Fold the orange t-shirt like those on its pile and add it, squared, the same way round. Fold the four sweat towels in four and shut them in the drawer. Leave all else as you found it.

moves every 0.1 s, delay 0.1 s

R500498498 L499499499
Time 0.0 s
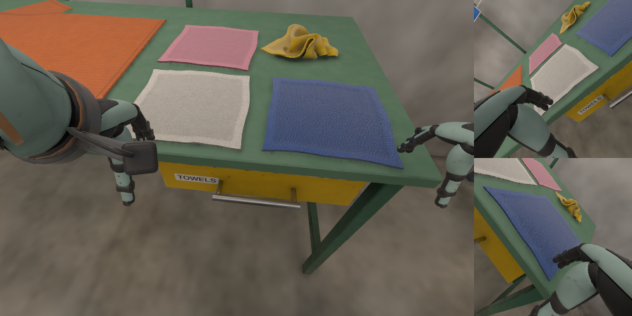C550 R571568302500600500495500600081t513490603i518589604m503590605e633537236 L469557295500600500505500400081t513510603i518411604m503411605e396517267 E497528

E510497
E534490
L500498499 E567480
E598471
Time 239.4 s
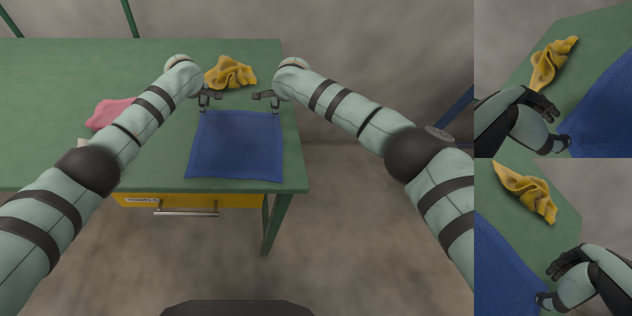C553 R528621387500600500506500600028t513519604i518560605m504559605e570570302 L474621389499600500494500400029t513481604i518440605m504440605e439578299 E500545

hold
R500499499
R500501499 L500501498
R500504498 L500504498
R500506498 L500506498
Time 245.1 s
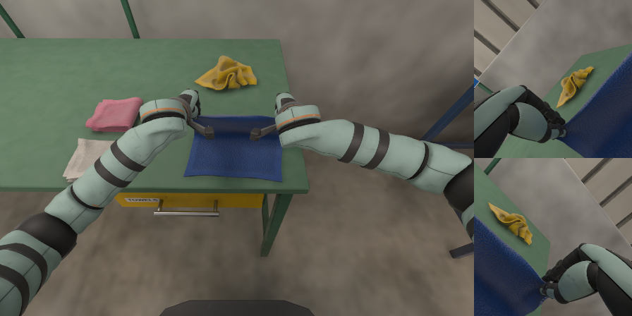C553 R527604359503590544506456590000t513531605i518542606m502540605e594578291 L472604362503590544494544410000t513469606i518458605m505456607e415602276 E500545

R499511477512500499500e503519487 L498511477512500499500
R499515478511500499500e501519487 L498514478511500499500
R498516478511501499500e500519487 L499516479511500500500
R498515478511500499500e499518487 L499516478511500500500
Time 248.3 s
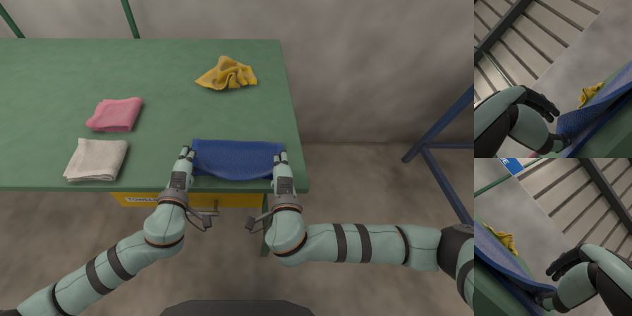C553 R525621334505562578504421562028t513519605i517559606m504560605e595599275 L470621337505562578496579438036t513481605i518432606m504433606e407615244 E500545

Li500488500m500487500
Li500492500m500490499
hold
hold
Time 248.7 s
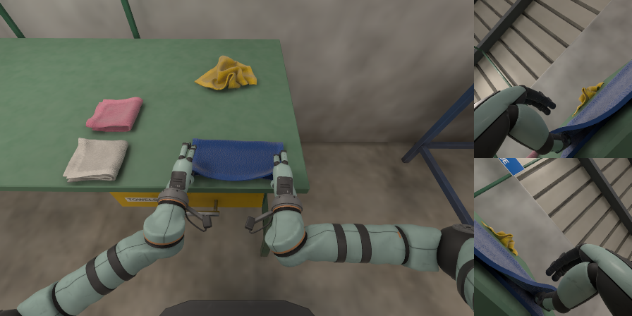C553 R525621334505562578504421562028t513519605i517559606m504560605e595599275 L470621337505562578496579438048t513481605i518420606m504420605e407615244 E500545

hold
hold
R499498491499500500500 L499498491499500500500
R498497483497500500500 L499496483497500500500
R498494478495500500500 L499494478495500500500
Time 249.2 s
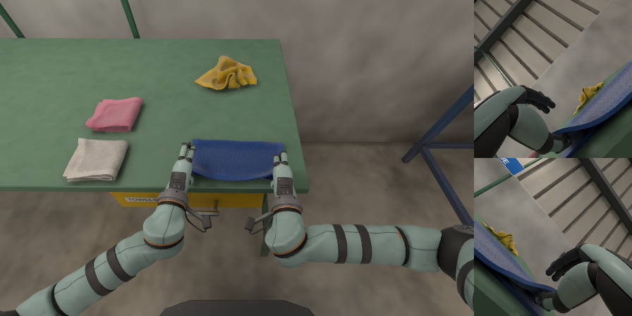C553 R525621331505563577504422563028t513519605i517559606m504560605e595600273 L470621334505563577496578437049t513481605i518420606m504419605e406615241 E500545

R499491476492500501500e502505492 L498492476492500500500
R499487483489501501500e501502496 L498487483489500501500
R500482492487501501500 L499482492486500501500
R500480497488500501500 L501479498487500501500
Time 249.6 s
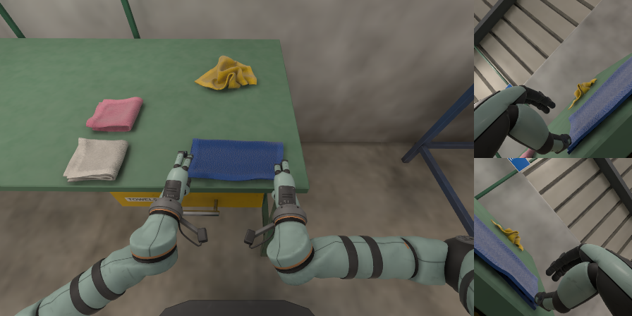C553 R524617324505573568505432573028t513519605i517559606m504560605e596602271 L470617326504573568495568427049t513481605i518420606m504419605e406616240 E500545

R500481499491499500500 L501481499491500501500e508502515
R500488499495500500500 L500488499
R500495499 L500495499499500500500
hold
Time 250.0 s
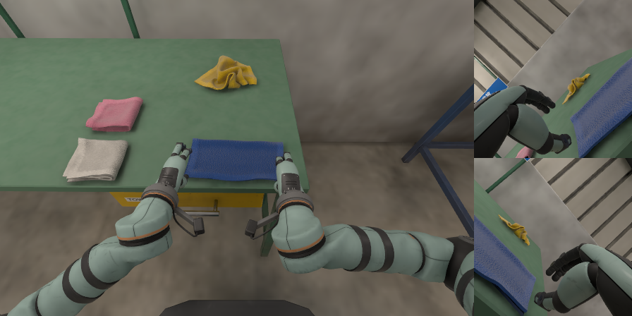C553 R524611322504581558505442581028t513519605i517559606m504560605e595602271 L470611325504581559495559419049t513481605i518419606m504419605e408616243 E500545

hold
hold
hold
R500499500
hold
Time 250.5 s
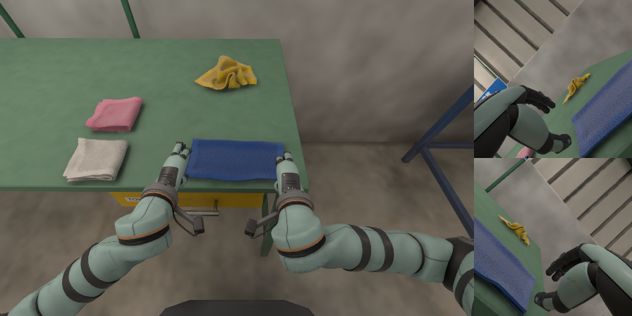C553 R524611323504581559505441581028t513519605i517559606m504560605e595602271 L470611325504581559495559419049t513481605i518419606m504419605e408616243 E500545

hold
R496496502499497500500t500498500i500503500m500502500 L496497501498500500500i500501500m500503500
R493494503497494499500m500503500 L492494504496500500500i500507500m500509500
R491493504496493499500 L489492505496500500500i500510500m500512500
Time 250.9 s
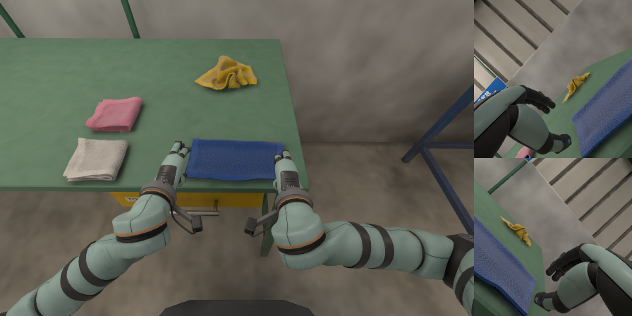C553 R523610324502582557501443582031t513518605i517561606m504561605e595600273 L468610326504583556495556418047t513481605i518421606m504422605e407615244 E500545

R489492505495492499500e501485515 L486491505495500501500i500510499m500512500
R487491506494490499500t500499500 L484491506494500501500i500510499m500512500
R486491507493488499500 L482490508493500501500i500511500m500511500
R484491508492487498500 L480489509492499501500t500498499i500502500m499500500
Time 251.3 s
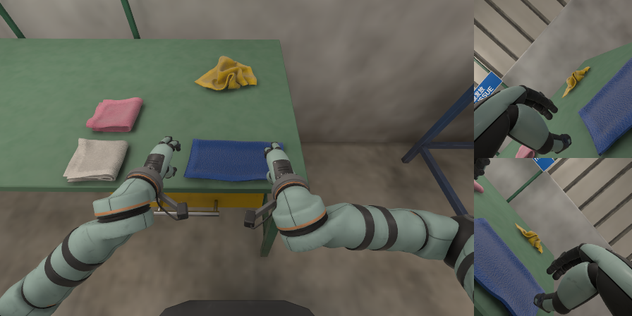C553 R517607326496587549488451586033t513517605i517562606m504563605e596593280 L461607329503587548494548413033t513481605i518434605m504437605e404612248 E500545

R483491509492486498500 L479488510492499501500t501487497i500506499m500501499
R482492509492485498500 L478489511491500501500t500501500i500503500m500502500e488487516
R481492509491485498500 L479490511491500500500t500497500i500505500e488485517
R481493509491485499500 L479490511491500500500t501492498i500510499m500507499
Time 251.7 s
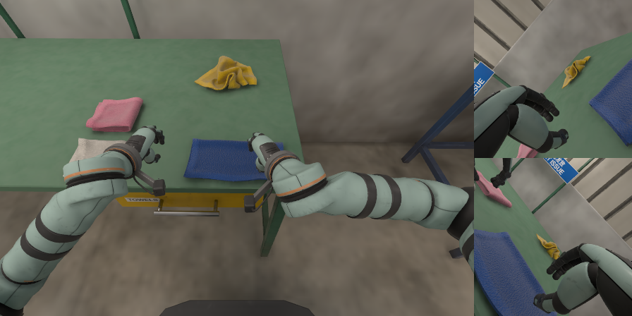C553 R508605330490593536467463587033t513517605i517562606m504563605e595583288 L451603334503593536494536407025t513477604i518439605m504439605e399607254 E500545

R482494509491485499500 L480491511491500501500t500504501i500499500m500499500
R483496508493484498500e496476514 L482493510492499501500i500499500m500500501
R483498508495483497500 L482495510494499500500i500496501m500499501
R482499508496483496500 L483495511495499500500
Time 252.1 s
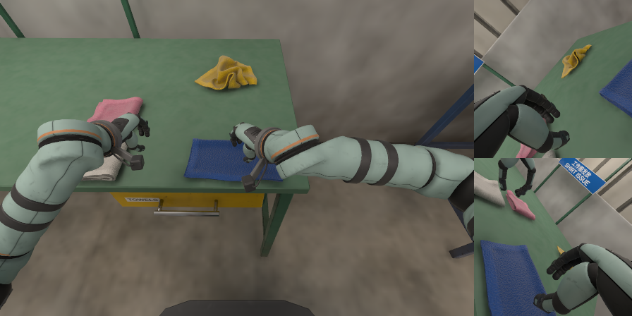C553 R500604334487597522445474579033t513517605i517562606m504563605e593573294 L442601339502597524494524403026t513479605i518440605m503440606e396601259 E500545

R482499508497483496500 L483495512495499501500t500502500
R482501507497483496500 L483496511496499501500
R483501507497483496500 L484496511496498500500
R483501507497483496500 L484496511496498500500
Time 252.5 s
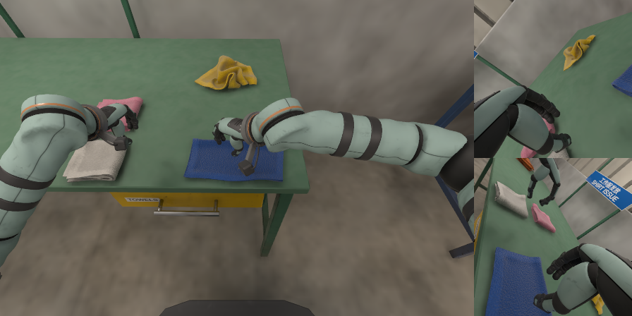C553 R492605337489598514424482563033t513517605i517562606m504563605e587566299 L435600344501599517496517402028t513481605i518440605m503440605e393597263 E500545

R483502508498484496500 L485496511496499501500
R483504507498483496500 L485496512496499500500
R483505507498483496500 L486497512495499500500
R484506507498484496500 L487497511496499501500
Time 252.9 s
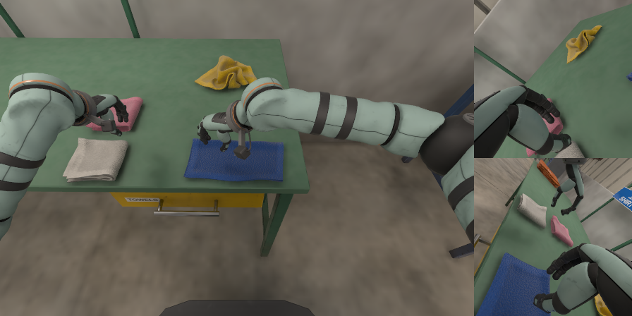C553 R484607341492599507410490542033t513517605i517562606m504563605e578562303 L428599349501600510498510400028t513481605i518440605m503440605e392592266 E500545

R485506506498484496500 L488497511496498501500
R486505505498485497500 L489497510496498500500
R488506504498487497500 L491497508497499500500
R490506503498488497500 L493497507498499500500
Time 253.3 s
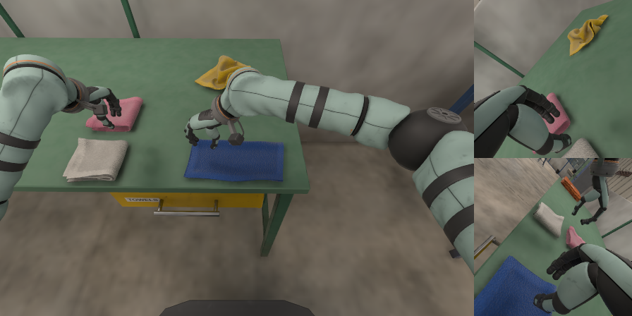C553 R477610343497600502402496521033t513517605i517562606m504563605e566563305 L422599354500600503500503400028t513481605i518440605m503440605e392589270 E500545

R491505503499489498500 L494497507498499500500
R492504503500492498500 L495498506498500501500
R494503502500494498500 L497498504498500501500
R498501500500496499500 L499498501
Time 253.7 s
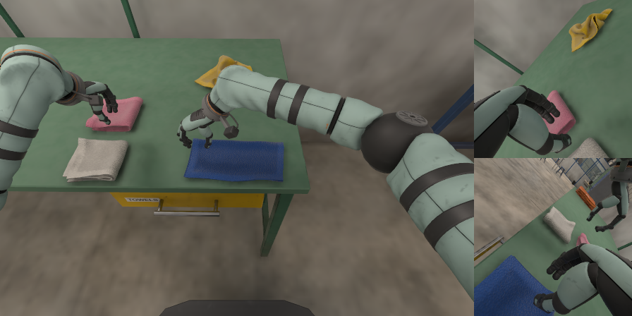C553 R474613345500600500400500507033t513517605i517562606m504563605e558565305 L420598357500600500501500400028t513481605i518440605m503440605e393587273 E500545

hold
hold
hold
hold
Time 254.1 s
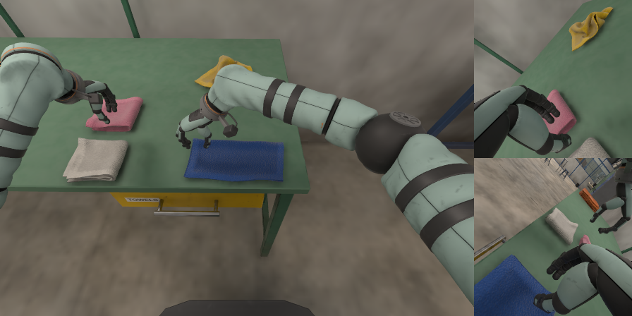C553 R474613345500600500400500506033t513517605i517562606m504563605e557565305 L420598357500600500501500400028t513481605i518440605m503440605e393587273 E500545

R501498498
L502498499
hold
hold
hold
